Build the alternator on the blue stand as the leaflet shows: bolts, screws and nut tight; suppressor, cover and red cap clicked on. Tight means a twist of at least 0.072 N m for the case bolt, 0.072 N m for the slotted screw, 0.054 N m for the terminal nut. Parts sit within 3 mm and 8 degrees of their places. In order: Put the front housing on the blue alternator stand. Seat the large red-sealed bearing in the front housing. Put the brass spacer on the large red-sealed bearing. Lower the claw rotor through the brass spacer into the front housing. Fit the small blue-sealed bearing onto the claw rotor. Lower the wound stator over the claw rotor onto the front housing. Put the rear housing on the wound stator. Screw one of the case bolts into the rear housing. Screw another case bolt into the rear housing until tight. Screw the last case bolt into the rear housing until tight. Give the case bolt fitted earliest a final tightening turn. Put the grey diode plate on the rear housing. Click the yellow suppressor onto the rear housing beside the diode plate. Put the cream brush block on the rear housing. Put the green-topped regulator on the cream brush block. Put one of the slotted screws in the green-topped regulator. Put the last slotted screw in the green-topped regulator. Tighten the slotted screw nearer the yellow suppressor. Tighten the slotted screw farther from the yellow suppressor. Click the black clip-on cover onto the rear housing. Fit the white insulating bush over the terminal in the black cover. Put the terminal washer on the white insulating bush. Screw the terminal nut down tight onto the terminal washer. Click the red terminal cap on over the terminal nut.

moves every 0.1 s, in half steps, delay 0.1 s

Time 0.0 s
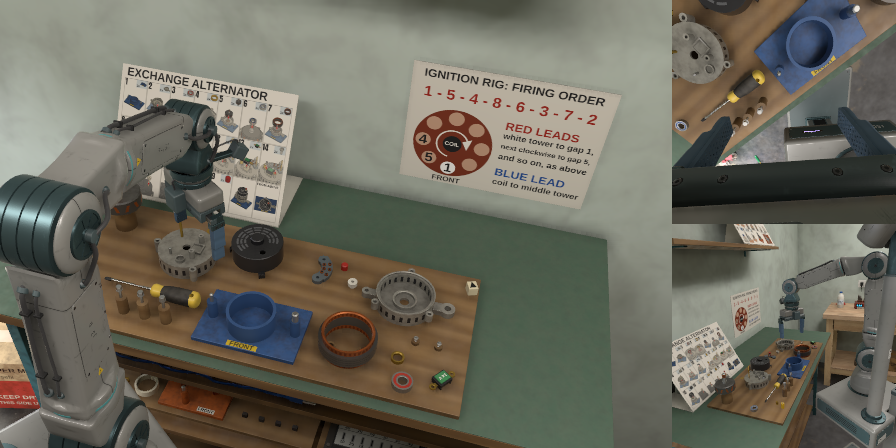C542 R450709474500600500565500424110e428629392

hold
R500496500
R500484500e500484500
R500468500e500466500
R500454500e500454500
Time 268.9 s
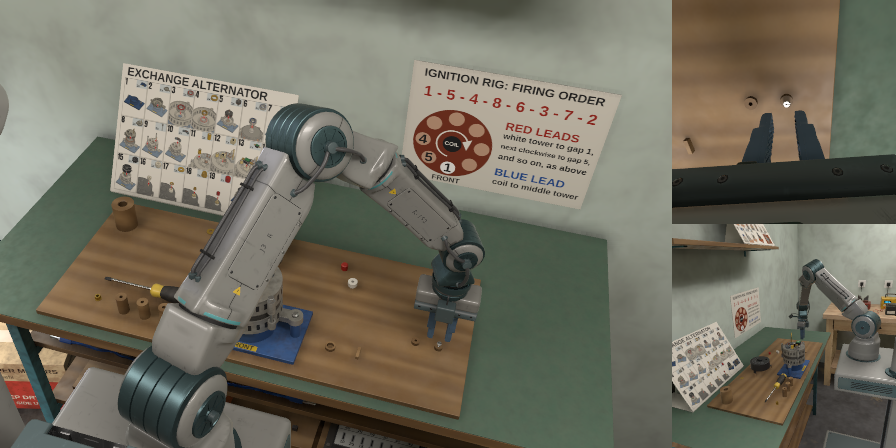C542 R561757462500600500597500475022e498639447

hold
hold
R500504500
R500516500
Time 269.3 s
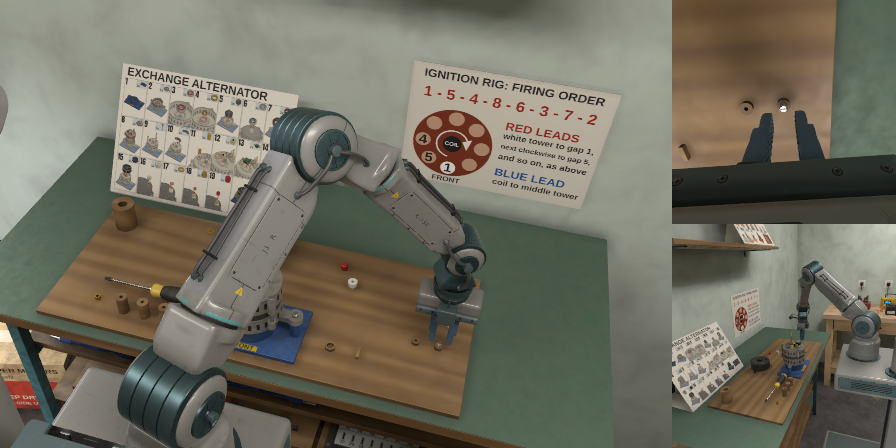C542 R561758462500600500597501474022e499640448

R500526502
R499526502
R498518500
hold
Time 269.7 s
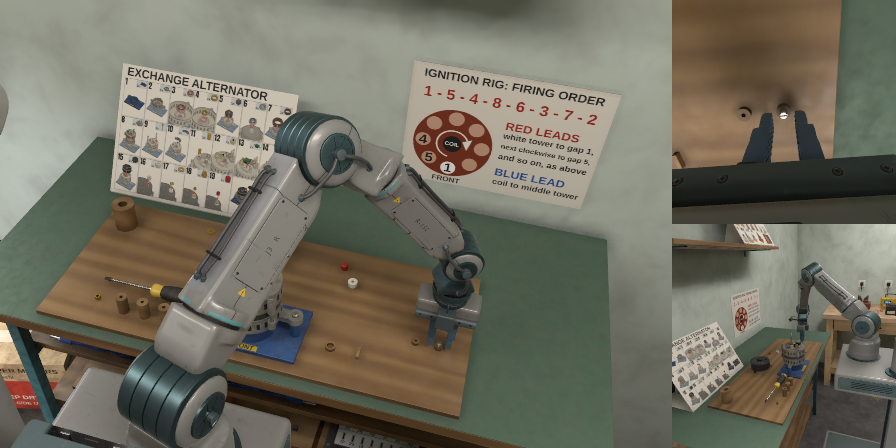C542 R561762462499600500597501474022e501642449

hold
R500500500
R500500500500500500478
hold
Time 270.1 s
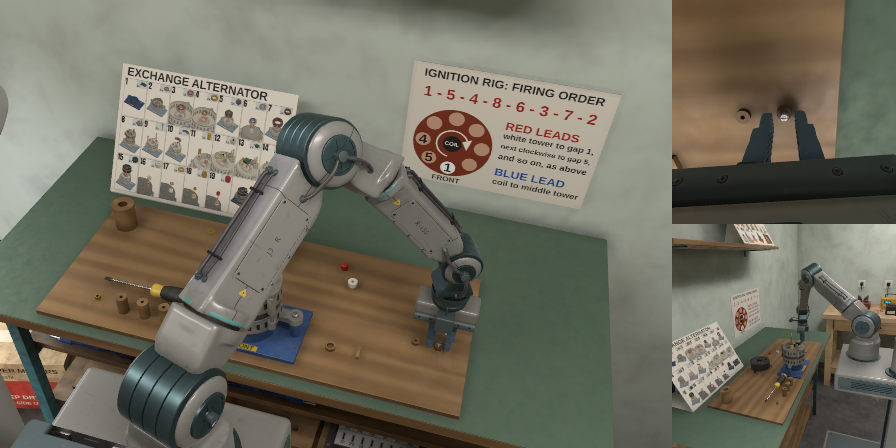C542 R561764462500600500597500474022e501643449

hold
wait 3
R500490500
R498478500
R486460501500506500500
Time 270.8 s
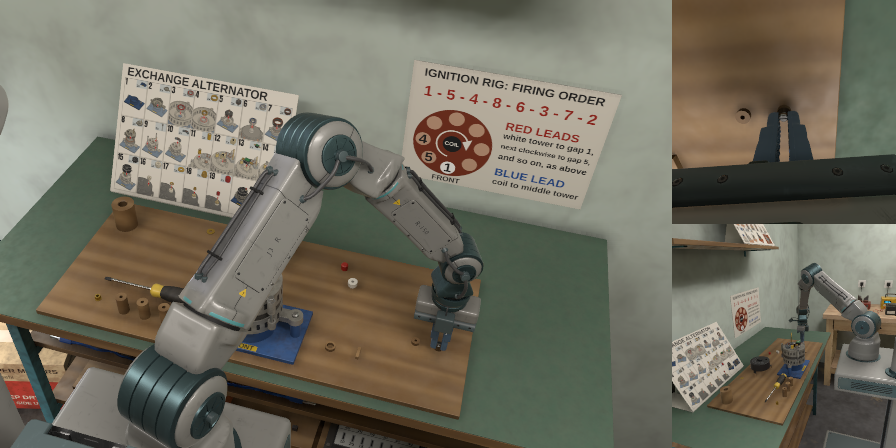C542 R561763462500600500597501474008e501642449

R466450502500516500500e452466499
R438446507500528500500
R414448509500538500500
R401450510498546500500
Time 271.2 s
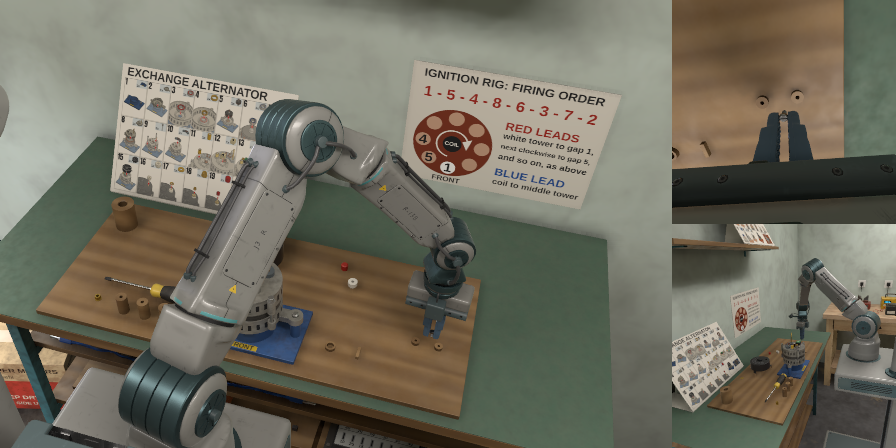C542 R555754463500600501593501464008e492635448

R399452508498548500500
R398454511498546500500
R398456511500546502500
R399456508500546502500e407462471
